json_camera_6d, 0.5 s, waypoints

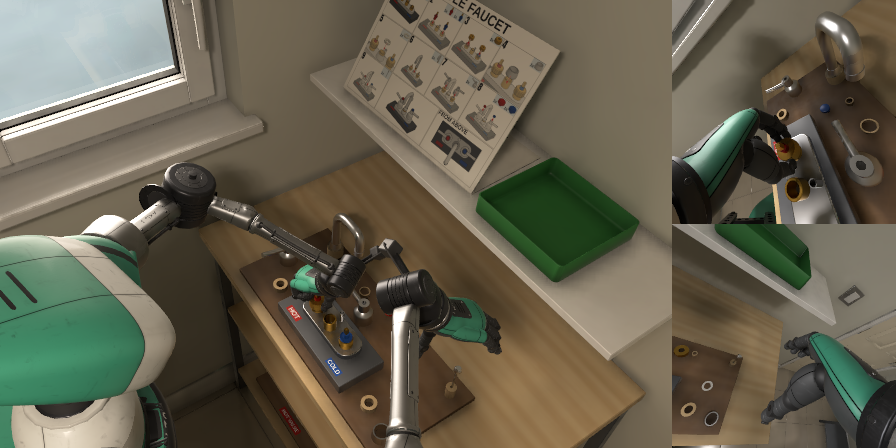R 185 193 1073, -2 69 73, 95 -21 23, 96, tips 15 -12 123, 21 106 124, 4 106 125, -13 107 122, -28 104 102. L -39 163 1427, -1 68 73, 65 56 -51, 30, tips 15 -25 124, 24 -71 125, 6 -69 125, -10 -40 64, -21 -39 58. Base. Camera 1237, 2 -69 -73
{"right": {"position": [0.185, 0.193, 1.073], "rotation": [-0.310, -0.697, 0.647, 0.951, -0.213, 0.226], "gripper": 0.096, "thumb": [0.015, -0.012, 0.123], "index": [0.021, 0.106, 0.124], "middle": [0.004, 0.106, 0.125], "ring": [-0.013, 0.107, 0.122], "little": [-0.028, 0.104, 0.102]}, "left": {"position": [-0.039, 0.163, 1.427], "rotation": [0.761, -0.468, 0.450, 0.649, 0.560, -0.515], "gripper": 0.030, "thumb": [0.015, -0.025, 0.124], "index": [0.024, -0.071, 0.125], "middle": [0.006, -0.069, 0.125], "ring": [-0.010, -0.040, 0.064], "little": [-0.021, -0.039, 0.058]}, "base": [0.000, 0.000, 0.000]}

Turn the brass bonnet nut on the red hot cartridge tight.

{"right": {"position": [0.185, 0.193, 1.073], "rotation": [-0.310, -0.697, 0.647, 0.951, -0.213, 0.225], "gripper": 0.096, "thumb": [0.015, -0.012, 0.123], "index": [0.021, 0.106, 0.124], "middle": [0.004, 0.106, 0.125], "ring": [-0.013, 0.107, 0.122], "little": [-0.028, 0.104, 0.102]}, "left": {"position": [-0.039, 0.163, 1.427], "rotation": [1.000, 0.015, -0.005, -0.015, 0.724, -0.689], "gripper": 0.014, "thumb": [0.019, -0.061, 0.110], "index": [0.021, -0.050, 0.119], "middle": [0.005, -0.049, 0.117], "ring": [-0.010, -0.040, 0.059], "little": [-0.020, -0.039, 0.054]}, "base": [0.000, 0.000, 0.000]}
